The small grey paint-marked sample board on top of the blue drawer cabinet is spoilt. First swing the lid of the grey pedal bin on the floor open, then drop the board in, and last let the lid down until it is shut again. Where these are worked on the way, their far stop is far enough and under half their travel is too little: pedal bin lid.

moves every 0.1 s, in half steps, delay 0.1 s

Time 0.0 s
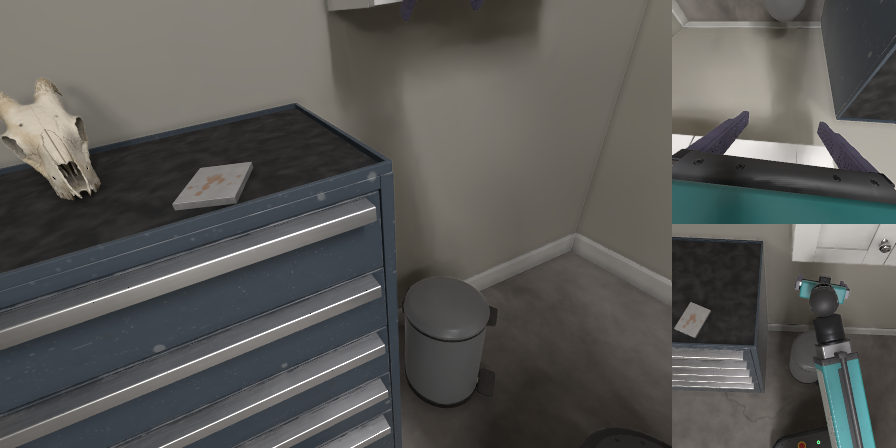C533 R548508437482573566403499474128e575466373

hold
R493512496496508507500
R480528491491518516500
R473542487485524522500
R473546487484528523500
R475546488484528523500
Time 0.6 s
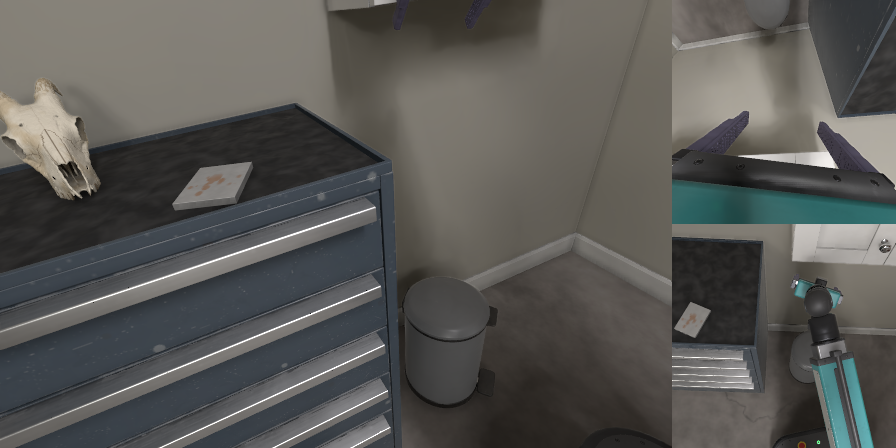C533 R544515435482576563402486488128e573469373

R478548490486528524500
R483550493485528522500
R487550495485528522500
R490550497485530522500
R494552499485530522500
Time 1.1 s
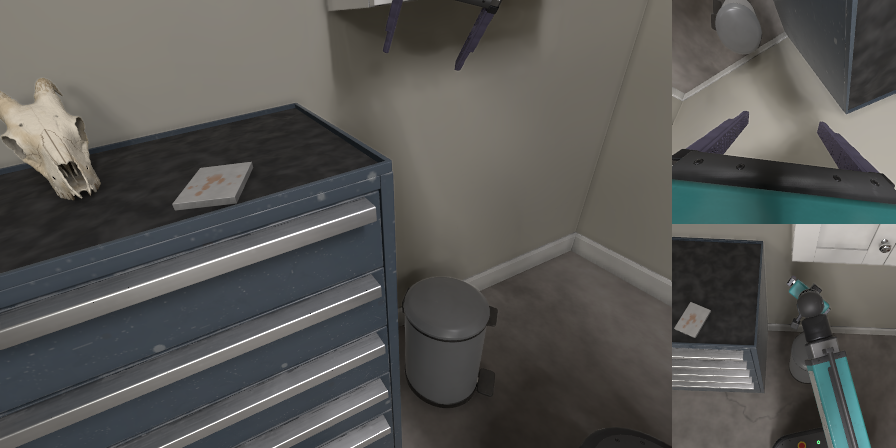C533 R540528433482580557407467517128e568477374

R498552499485530522500
R502550501485530522500
R506550501485530522500
R507550504486530520500
R510550503485530519500
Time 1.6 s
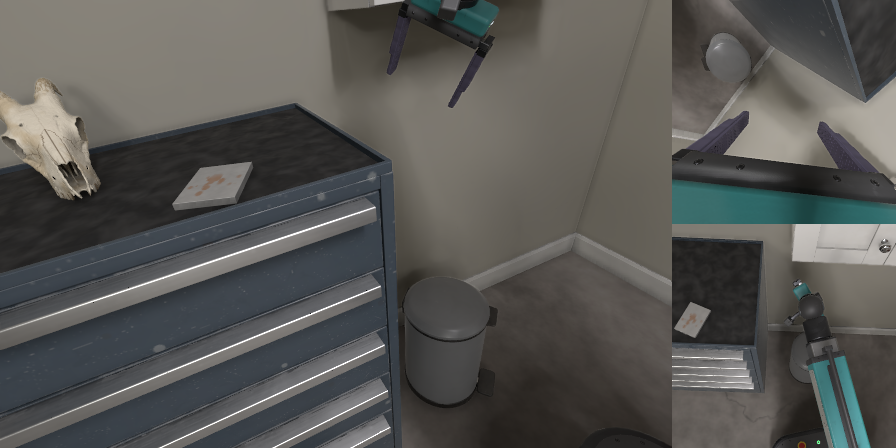C533 R540540433481583552422455544128e569486377

R511548504485530519500
R516548504485530519500
R516546504486530520500
R518544505486532517500
R520544505486532517500
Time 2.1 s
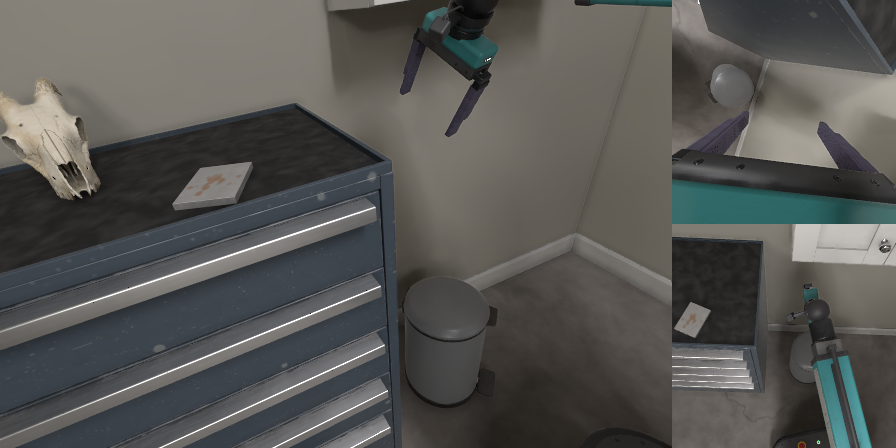C533 R543554434479586546450450571128e572495382

R520544505486532517500
R520544505486532517500
R522542506486532517500
R522542506486532517500
R525542505487532515500
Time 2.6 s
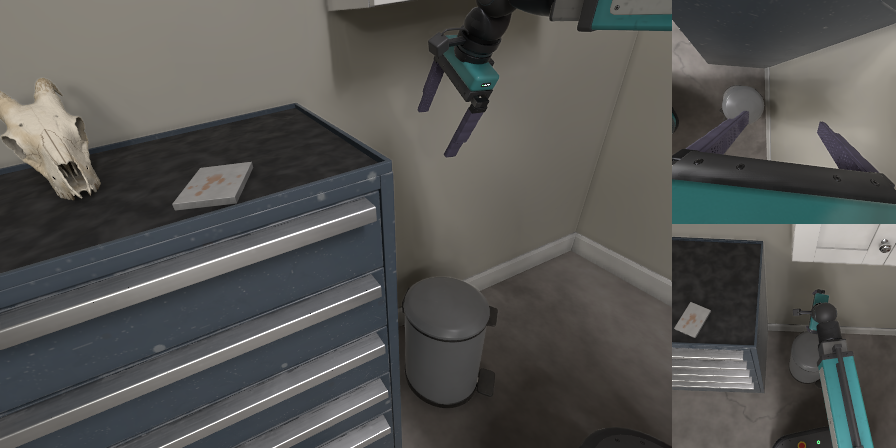C533 R548565435478589541478455586128e577503386

R523542504487532515500
R523542504485532514500
R524540502485532514500
R524540502485534514500
R524540502487534515500
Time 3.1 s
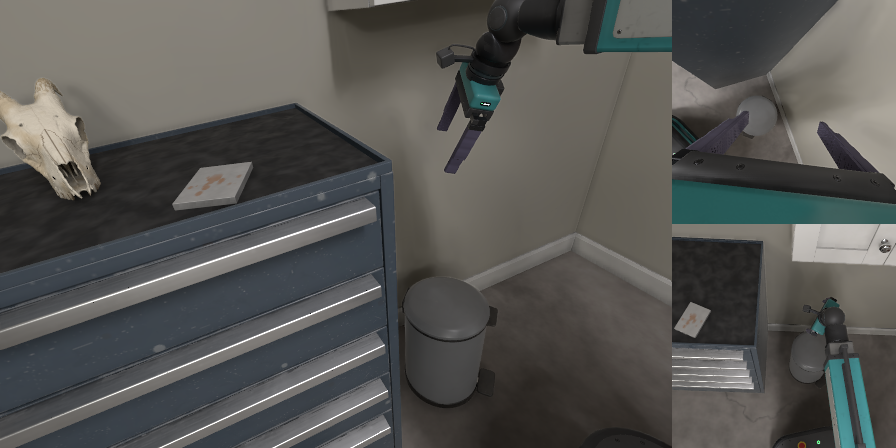C533 R555577437477591535514467593128e583511390

R524540502487532515500
R527540501485532514500
R527538501485534514500
R525538500486534513500
R525538500486534513500
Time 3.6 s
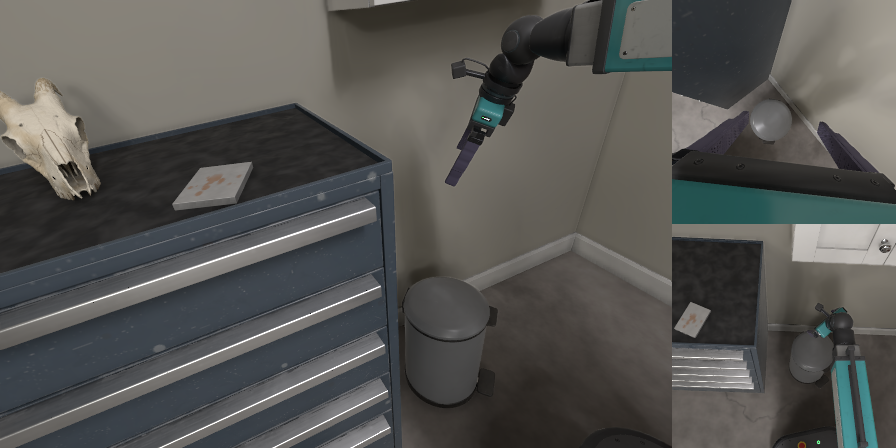C533 R562587437474592531546484587128e590520393

R523538499486534513500
R525538500486534513500
R525538500484534512500
R523538499484534512500
R524538498484534512500
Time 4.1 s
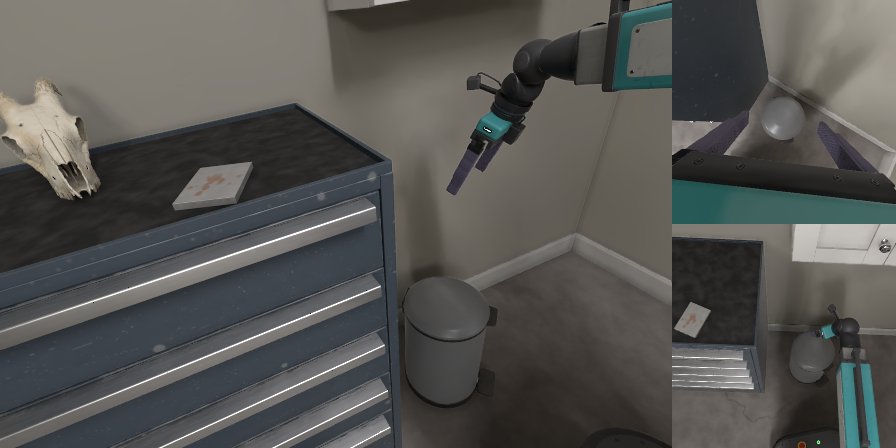C533 R568598437473592527572501569128e596527395

R524538498486534513500
R526538499487534511500
R525538496485534510500
R524538495484534512500
R524538495484534512500
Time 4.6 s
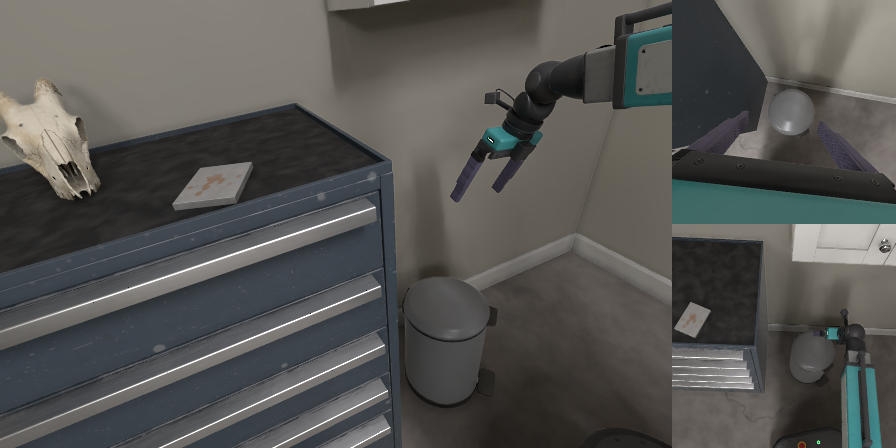C533 R575608436470593523589518542128e602536397

R523538497485534510500
R524538495485534510500
R524536495485534510500
R524536495485534510500
R524536495485534510500
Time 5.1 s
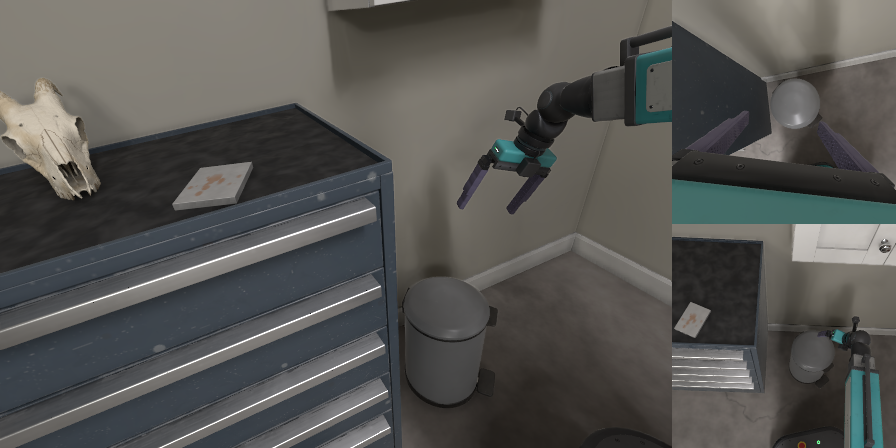C533 R581618435468593520595531510128e609544398

R523538492483534509500
R523538492483534509500
R523538492485536510500
R523538492485536510500
R523538492487528506500
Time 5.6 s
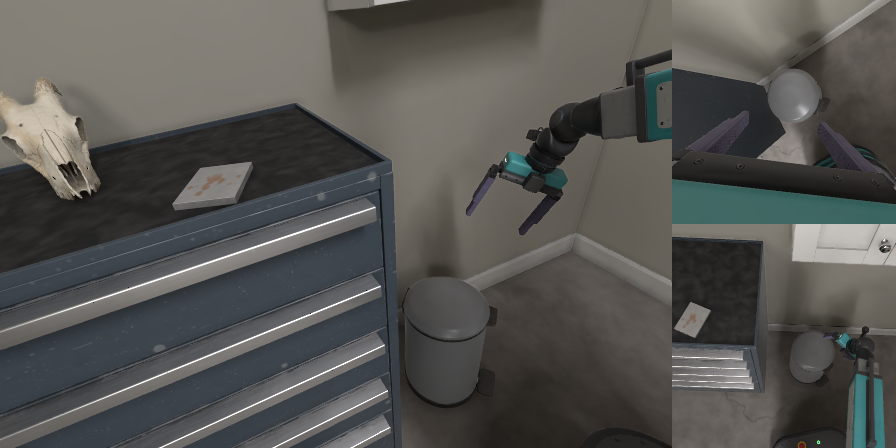C533 R587628433465592518589539474128e615553399

R526544492491520504500
R520534493495510501500
R512516495497504501500
R503502499
hold
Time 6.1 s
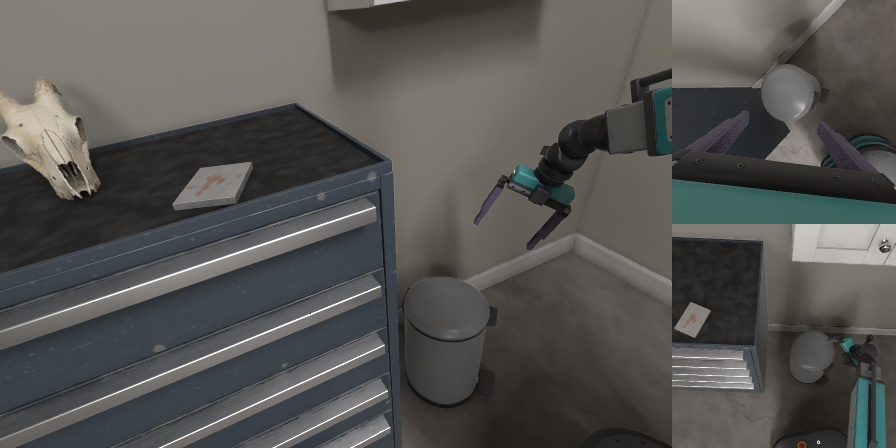C533 R592636432464592516583539461128e620560398

hold
hold
R500502500
R500510500e500510500
R500520500e500520500
R500530500e500530500
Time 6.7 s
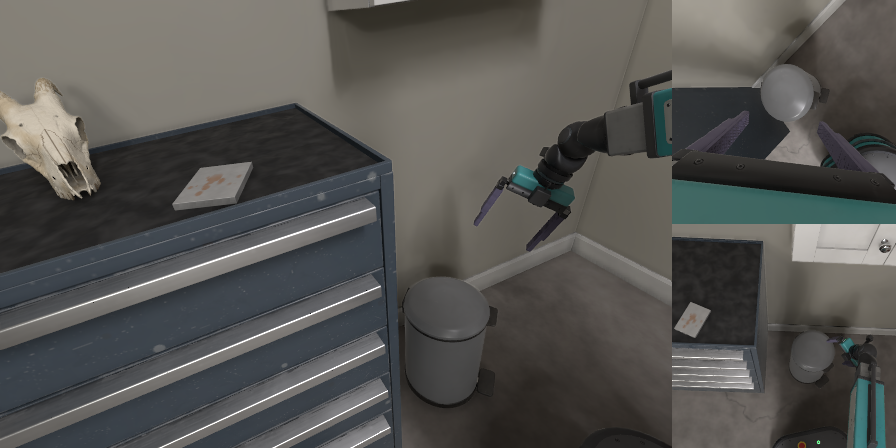C533 R592637432465592516583539461128e620561398

R500538500e500538500
R500548500e500548500
R500552500e500552500
R500554500e500554500
R500548500e500548500
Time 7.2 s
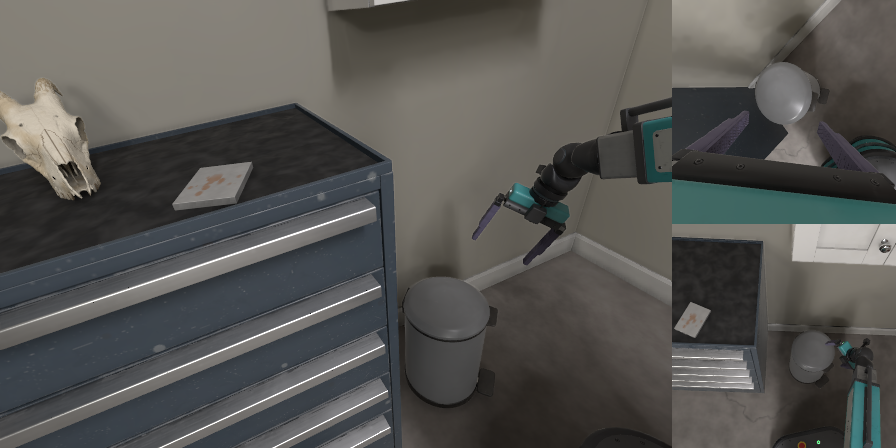C533 R592649432464592516583539461128e620572398

R500542500e500542500
R500542500e500542500
R500544500e500544500
R500542500e500542500
R500538500e500538500
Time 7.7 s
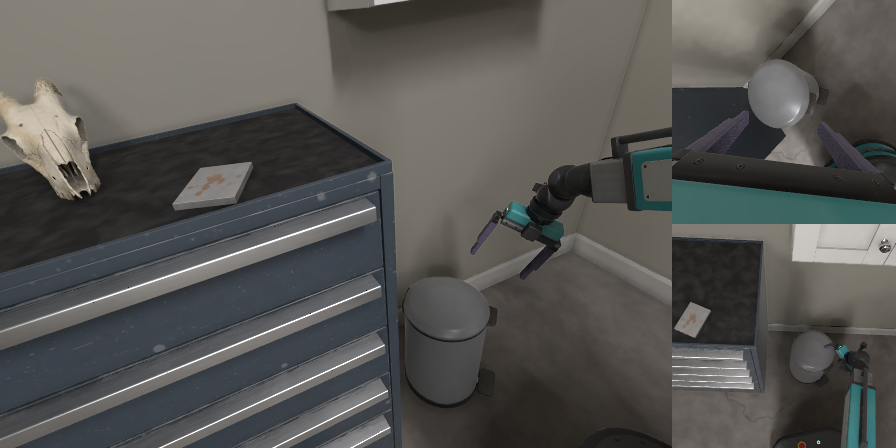C533 R592661432464592516583539461128e620584398

R500536500e500538500
R500540500e500542500
R500548500e500548500
R500548500e500548500
R500544500e500544500
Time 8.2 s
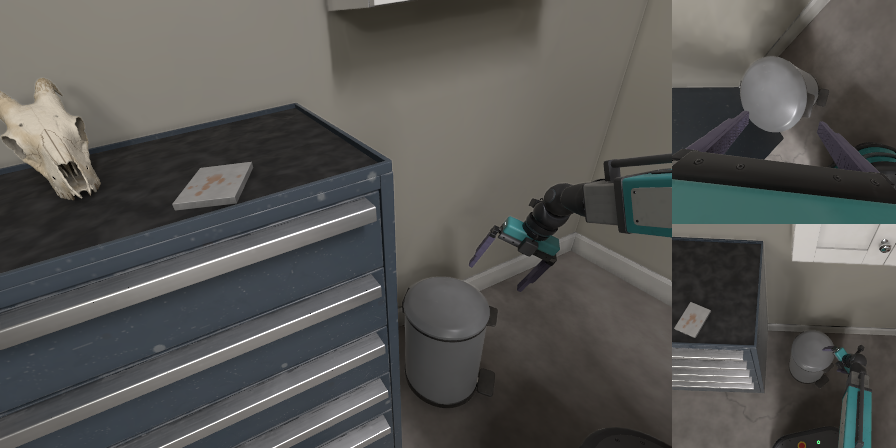C533 R592672432465592516583539461128e620595398

R500542500e500542500
R500544500e500544500
R500544500e500544500
R500540500e500542500
R500542500e500544500
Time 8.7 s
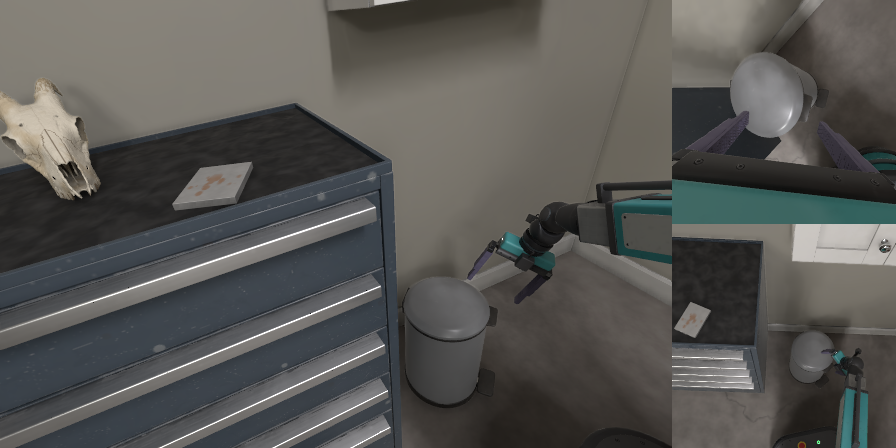C533 R592684432464592516583539461128e620607398

R500544500e500544500
R500538500e500540500
R500528500e498530499
R500518500
hold
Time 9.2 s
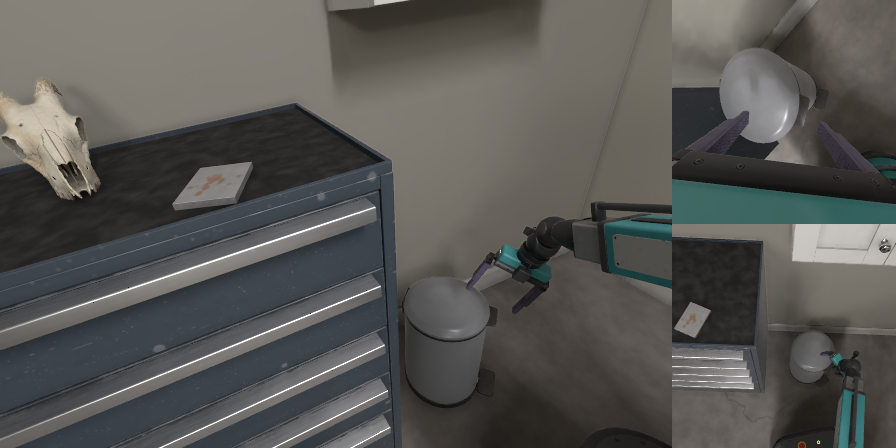C533 R592693432465592516583539461128e620617398

hold
hold
hold
R494528506506500513500
R487554511513502526500
R480562514516502532500
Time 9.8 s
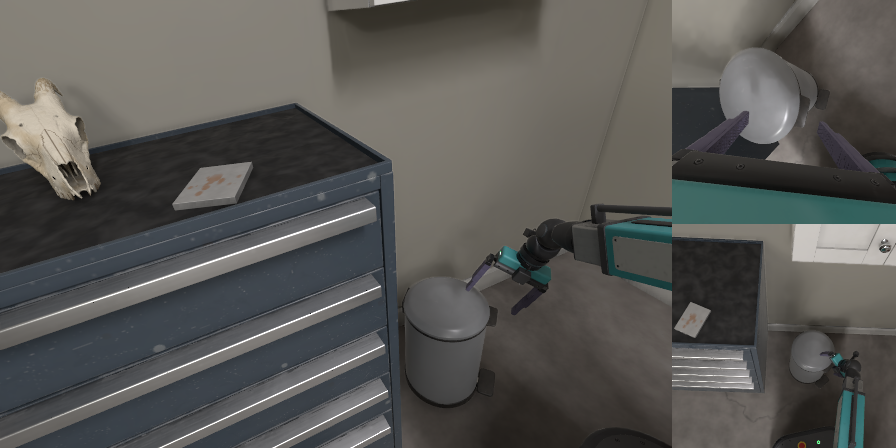C533 R591695432461591518582542462128e621620398

R476552518515502530500
R475540516511502520500
R479528513506502513500
R484508507
R494492503
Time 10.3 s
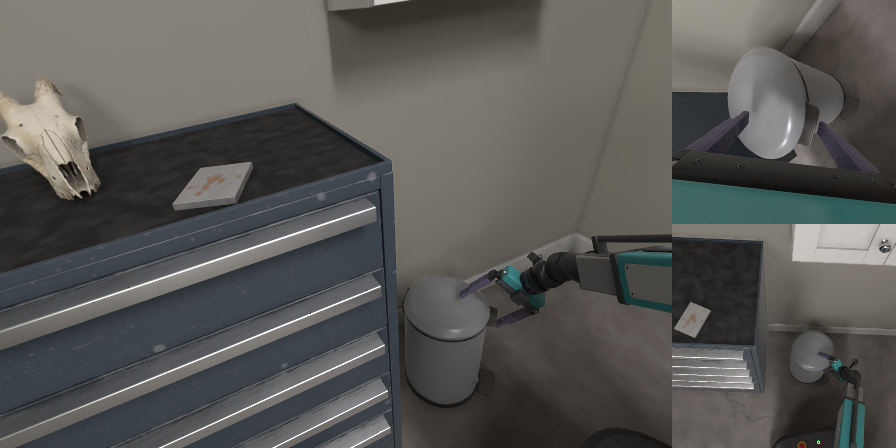C533 R586707436444578528570562466128e627639396

R498480499
R498476499499500497500
R497470501498500496500
R497462501496500495500
R496454502497500494500
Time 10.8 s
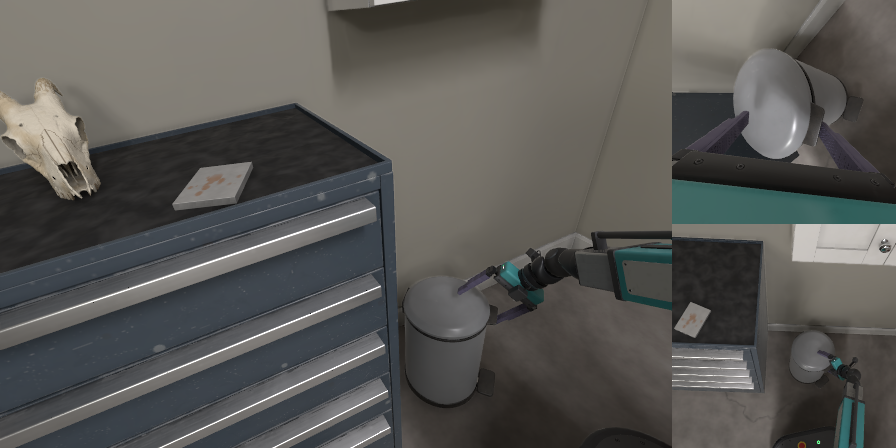C533 R584703436444578528570562466128e626635396

R494446503498500492500
R487434506496500491500
R482422508494500490500
R474412513497500494500
R468408516498500496500
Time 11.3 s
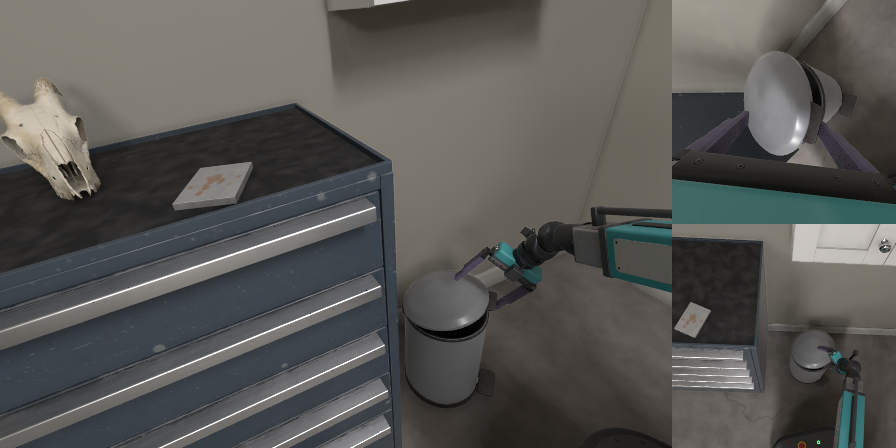C533 R582687437451584524575555463128e620618398

R461410519
R455414523502500501460
R448418526502500501460
R445422528502500501460
R445434528
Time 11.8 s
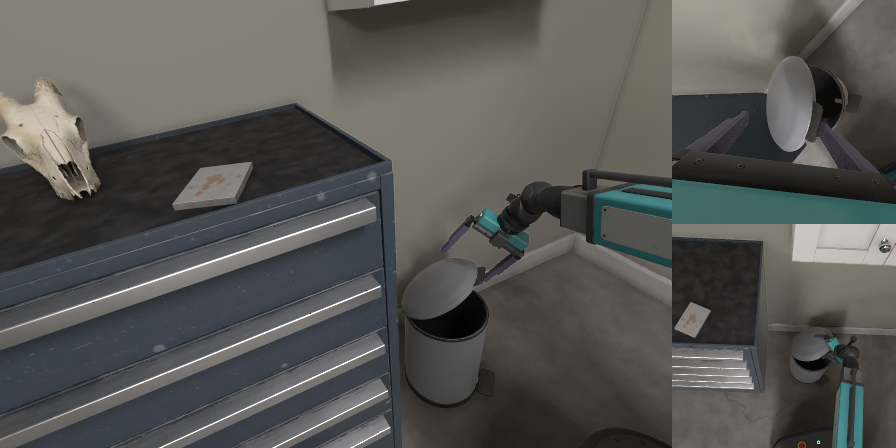C533 R572664442453586522577552462128e610597403

R448446526
R452458523499500497460
R455468523496500491460
R454476524494500487465
R447478528493500484500
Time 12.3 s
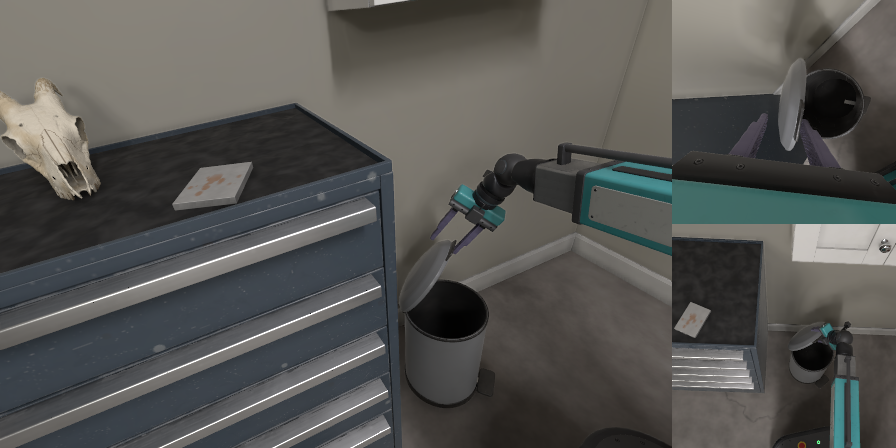C533 R559651448456587522578549462050e597585410

R436480532493500484500
R425480535494500487500
R424484537494500490500
R426488536497500494500
R437494531499500497500
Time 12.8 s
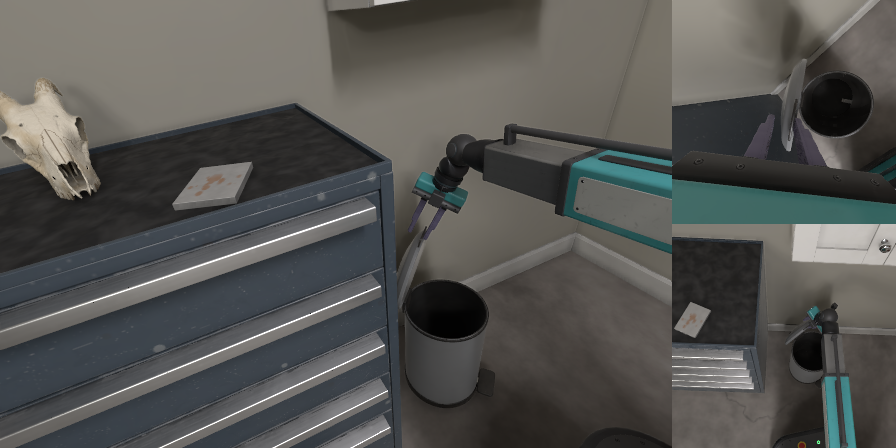C533 R541645457468593516584536459036e575578423

R448498526
R459500520500500500500
R467502518
R481502510
hold
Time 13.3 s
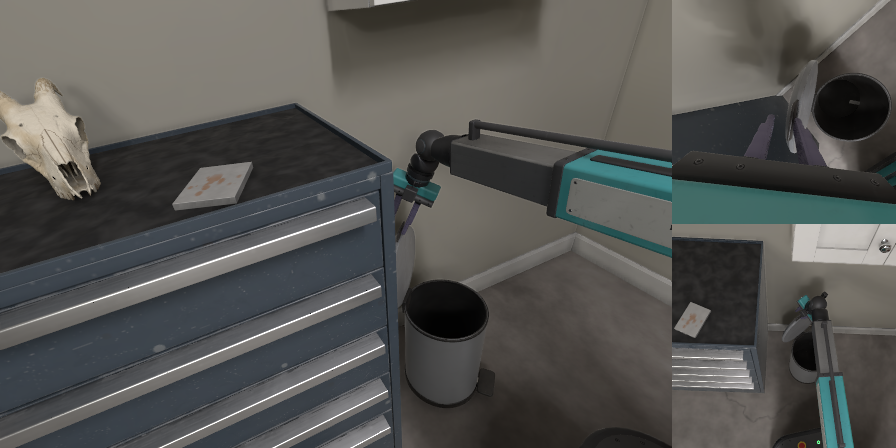C533 R529645463470594515584534459036e562577431

hold
R500470496501498498500
R499442490502496497500
R499420477503494495500
R501412466503494495507
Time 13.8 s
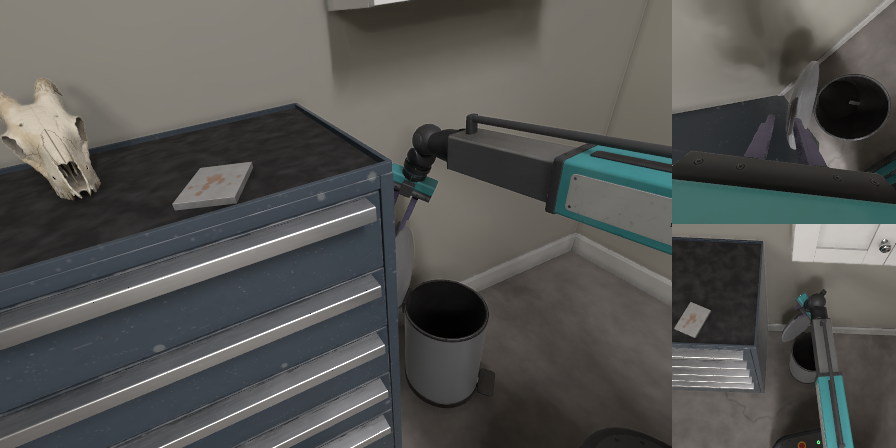C533 R527641463470594515585534460036e560572430

R501406457506494494500
R503404451506494494515
R503404446504494493500
R505404447502494492515
R504404449503492495500
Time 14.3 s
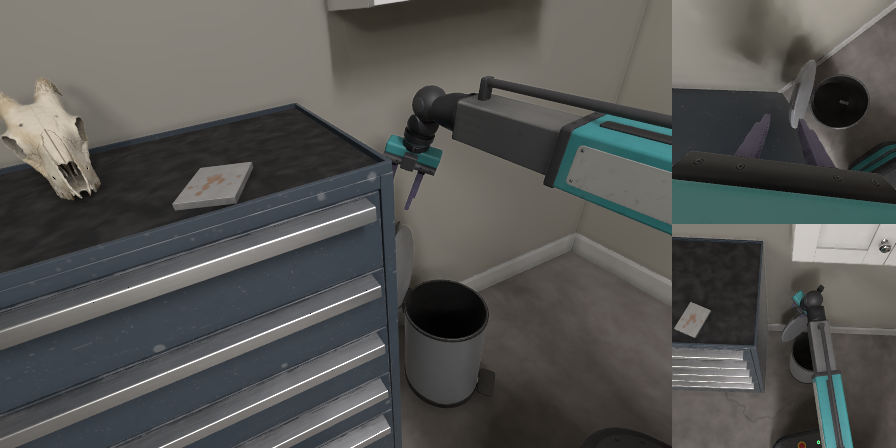C533 R528617453474595518589531466051e559550418

R505404450503492495509
R504402452504494493500
R503402454504494493509
R502402455504494493500
R500400456504494493508
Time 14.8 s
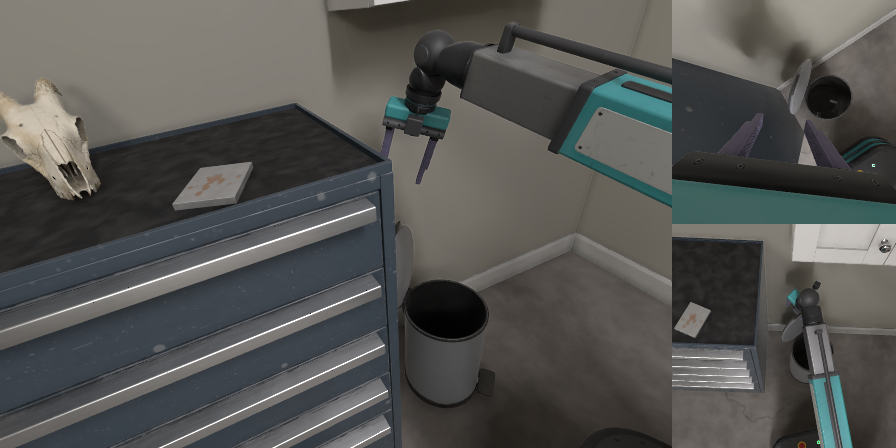C533 R529588438479596520593526473077e558528404

R494400458504494493500
R492400458501492494509
R487400458501492494500
R481402457504494493508
R471406454504494493500
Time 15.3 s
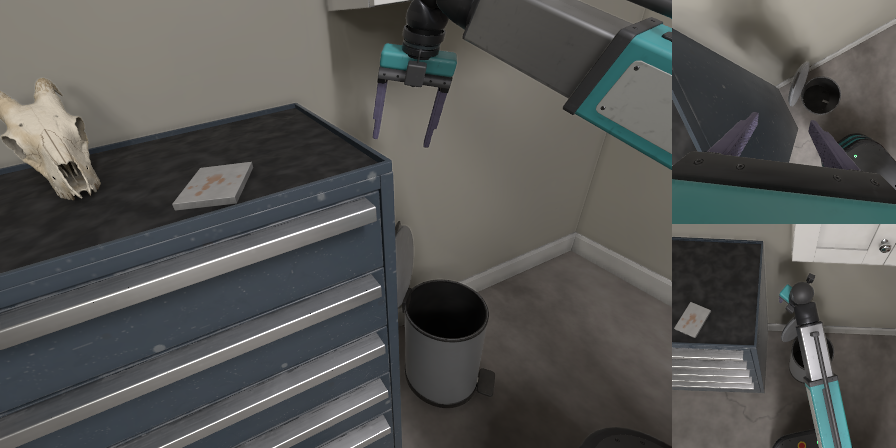C533 R528564428483596522595522479094e554505394

R463412451504494493509
R454420448504494493500
R442428444503494495508
R431440443503492495500
R423452442504492493509
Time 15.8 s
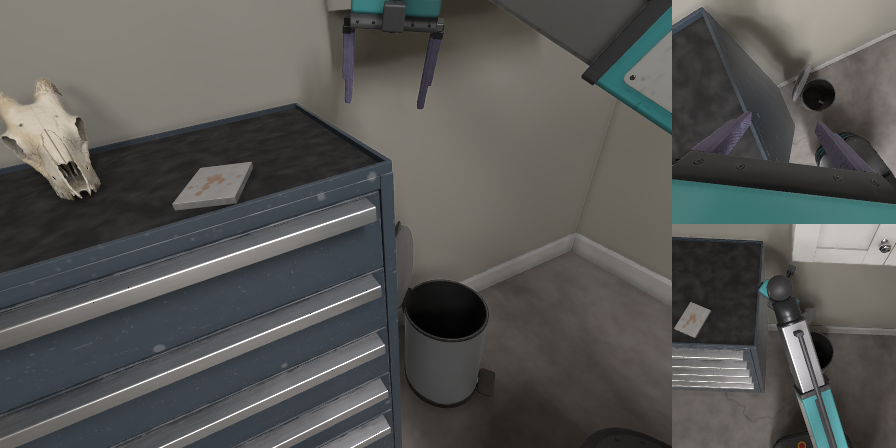C533 R517539413488596525598516485119e541485381

R416468441504494493500
R413480439503494495500
R412492441503492495500
R410500440503492495500
R409508441506494494500
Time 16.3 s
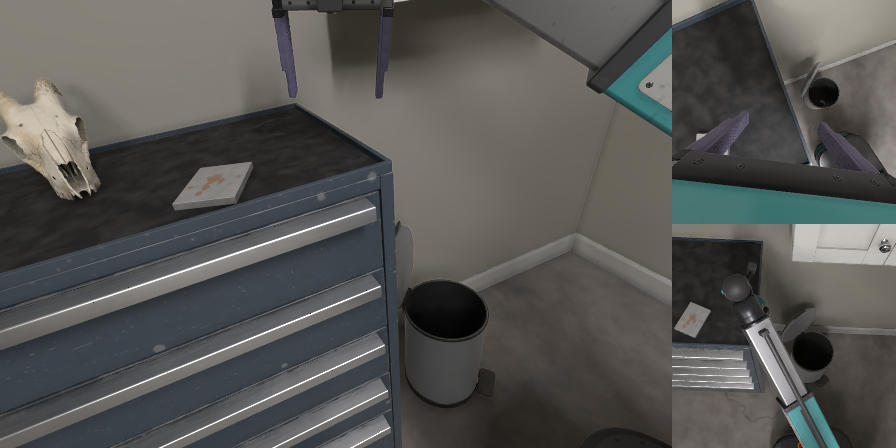C533 R496531397492596528599510492128e519477367

R409512441506494494500
R408518443503494495500
R410524444503494495500
R412528445503492495500
R413530446503492495500
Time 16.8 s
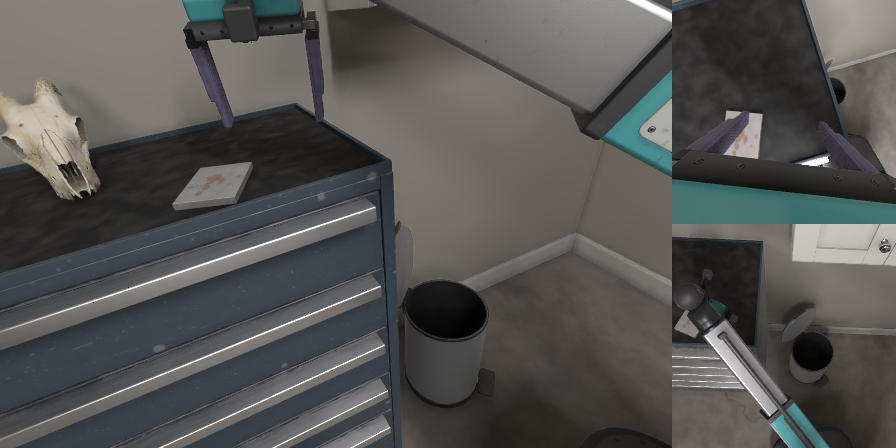C533 R472535382496595532600504498128e494480351

R418528451503494495500
R425528455504494498500
R439524461503496499500
R457520471
R477510484
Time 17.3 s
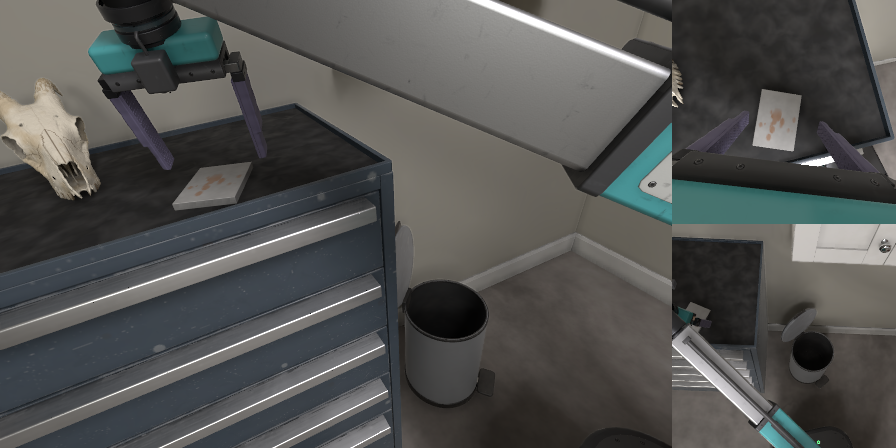C533 R453542370499594535600500503128e474487339

hold
R500500500
hold
hold
hold
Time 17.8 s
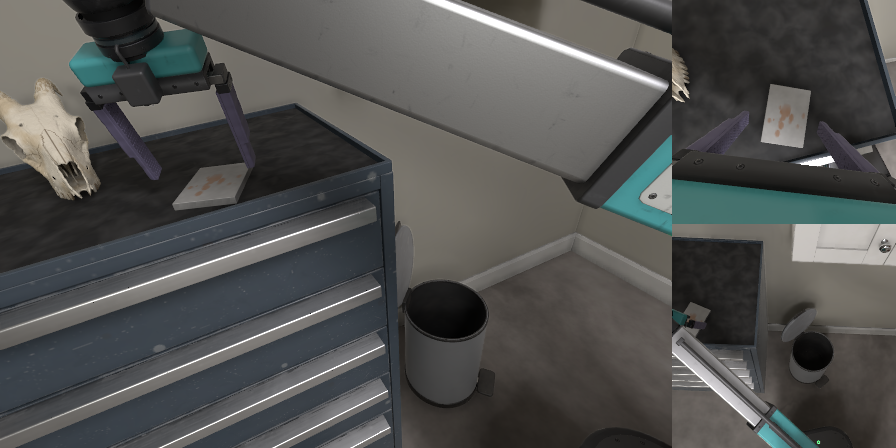C533 R448544367498594535600500503128e472488337

R505514507498502499500
R508528514
R507534516498502499500
R506530510500502500460
R502526504500502500460
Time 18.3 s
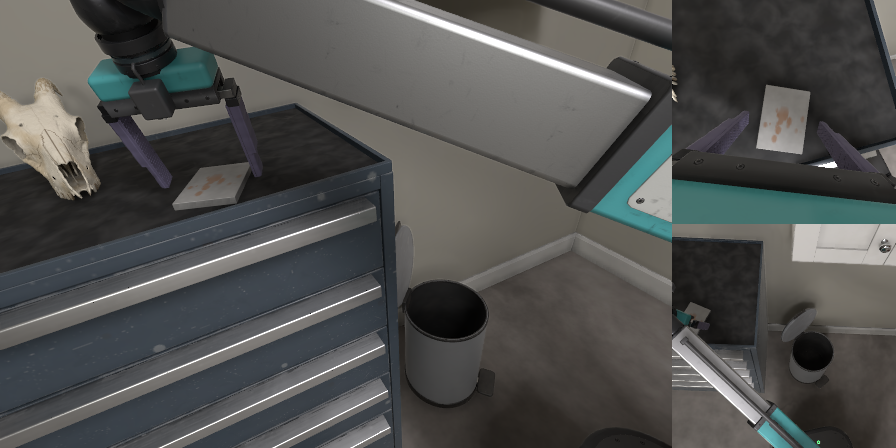C533 R450549370499594534600500502128e472492339

R502520501500500500460
R500510500
R500504500
R500504500500500500464
hold
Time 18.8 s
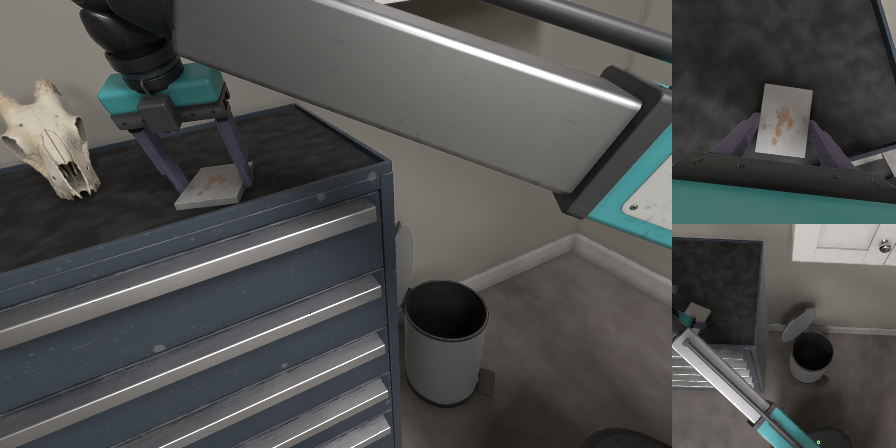C533 R450552370499594534600500502089e473496340

hold
hold
hold
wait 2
R508482507
R518462513
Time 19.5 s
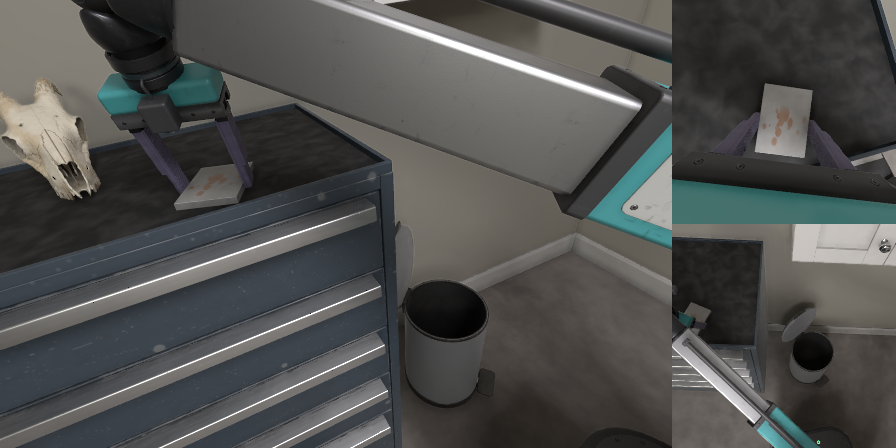C533 R450552370499594534600500502088e473496340

R542448524
R564448534
R583456545499502502500
R593464551499504502500
R598472551498506503500
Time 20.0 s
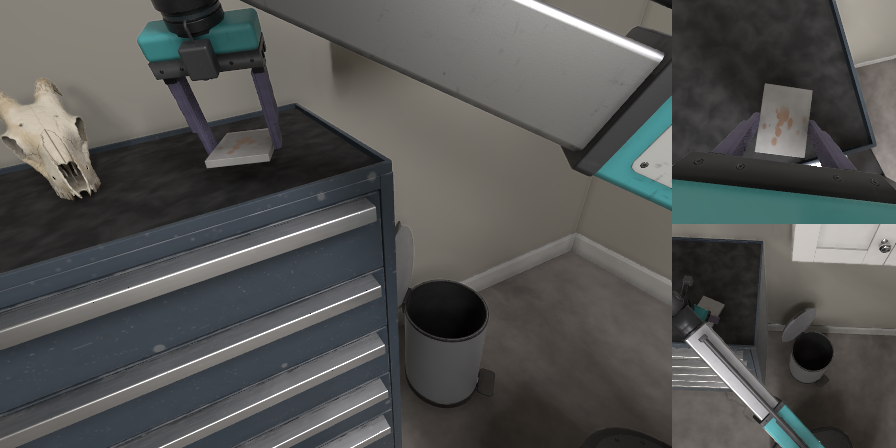C533 R465540378498594533600501501088e485486346

R598478551497506505500
R598482551497506505500
R599486549497506505500
R600490548497506505500
R602494547497506505500
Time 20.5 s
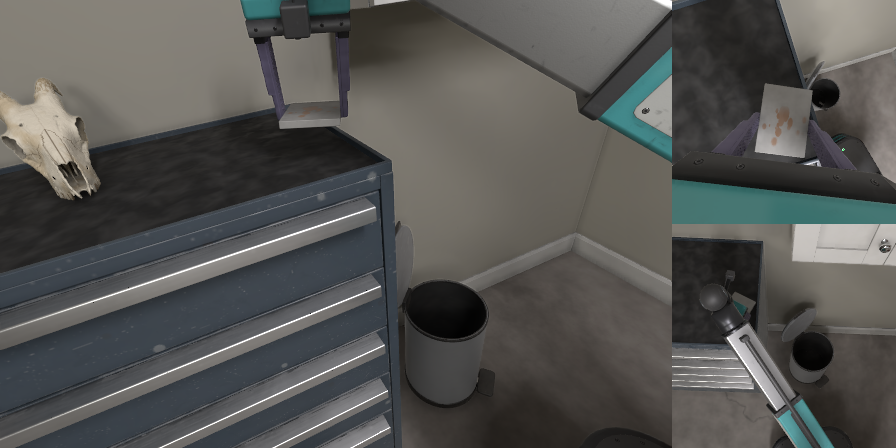C533 R488536390496595531600506496088e511482359

R602500547495506504500
R602504547495506504500
R602516544497506505500
R599528540498506503500
R592546536498506503500
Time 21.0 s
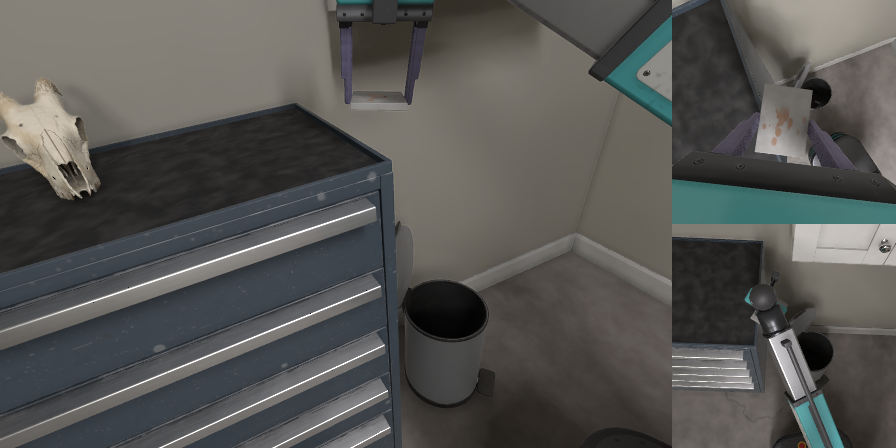C533 R518537404491596527599512491088e538483371

R581562535497506505500
R567580531497506505500
R554592526495506504500
R544600523495506504500
R535602523497506505500
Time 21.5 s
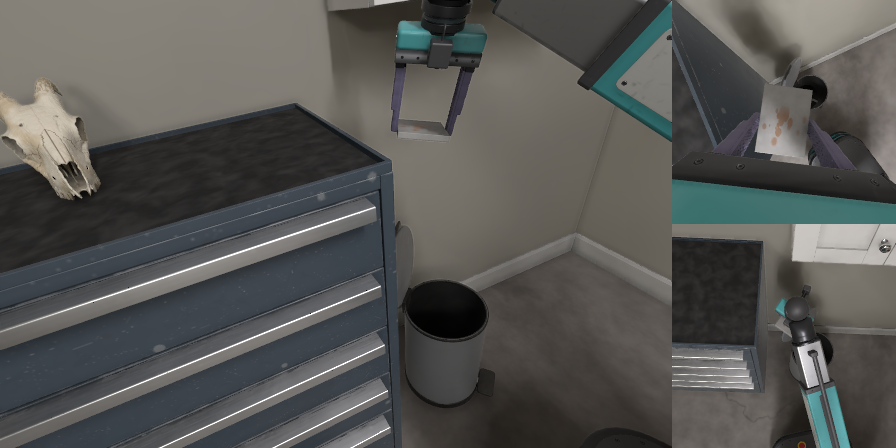C533 R536557412488596524598516485088e558500378

R531604522497506505500
R525606521497506505500
R522606522497506505500
R519606523496506507500
R519606523496506507500
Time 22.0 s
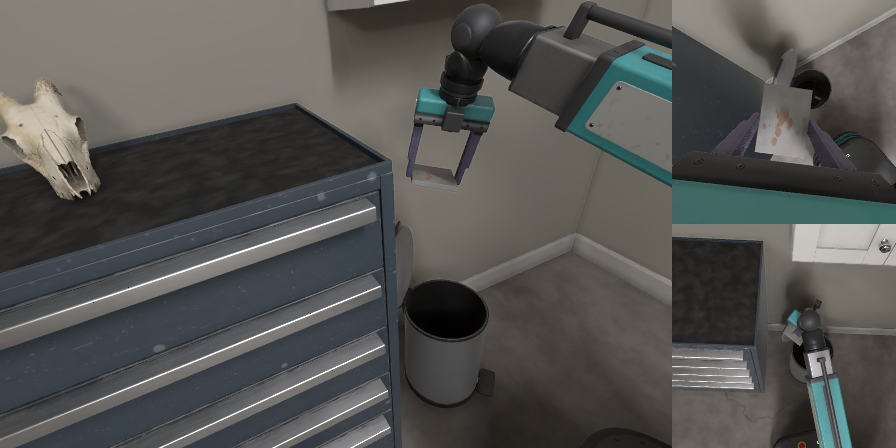C533 R543586418484596522596520479088e568524383

R518608524497506505500
R518608524497506505500
R518606524497506505500
R518606524497506505500
R517606526497506505500
